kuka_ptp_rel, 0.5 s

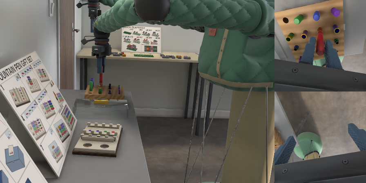R joints 128 93 -114 116 -86 103 -137, 551 -633 305, 0 0 -100, -34 -94 0, 110. L joints 94 3 -101 98 93 -79 50, 621 -265 140, 0 0 -100, -70 -72 0, 21. Torso joints 644. Camera 1089 1123 422, -42 -87 -25, -91 42 5

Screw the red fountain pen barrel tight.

R: PTP_REL {A1 -0.27, A2 0.14, A3 -0.27, A4 0.12, A5 -0.28, A6 -0.46, A7 -0.05}
L: PTP_REL {A1 0.78, A2 -0.24, A3 -1.44, A4 -0.14, A5 0.82, A6 1.57, A7 59.39}
SET_torso({t1 5.1})
